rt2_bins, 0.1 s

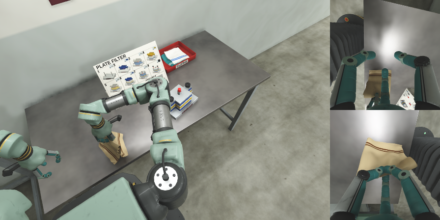R 449 -118 136, 0 0 -100, -86 51 0, 0, tips 0 -7 147, 5 0 146, -9 7 147. L 451 150 180, 0 0 -100, 78 63 0, 50, tips 0 33 147, 29 -17 147, -29 -16 147. Base. Camera -39 -178 913, 50 -28 -82, -55 -83 -5

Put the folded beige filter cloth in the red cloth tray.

0 128 127 136 128 128 128 171 128 128 128 128 128 128 128 128 128 128 128 128 128 128 128 166 128 128 128 128 128 128 128 128 128 128 128 128
